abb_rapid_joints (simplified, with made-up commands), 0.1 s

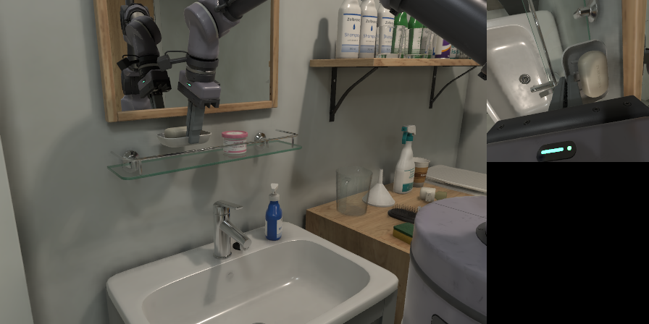R joints 74 45 64 -23 62 -87, 193 -642 341, 0 -32 -95, 0 -95 32, 3. Torso joints 279. Camera 584 116 500, -56 -79 -25, -81 58 -1
MoveAbsJ [73.7,45.1,63.9,-23.3,62.2,-87.1], v10, fine, tool0;
g_MoveTo 3.4;
Set_torso [279.4];

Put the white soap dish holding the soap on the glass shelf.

MoveAbsJ [73.9,47.4,62.8,-22.8,60.1,-86.5], v150, fine, tool0;
g_MoveTo 0.3;
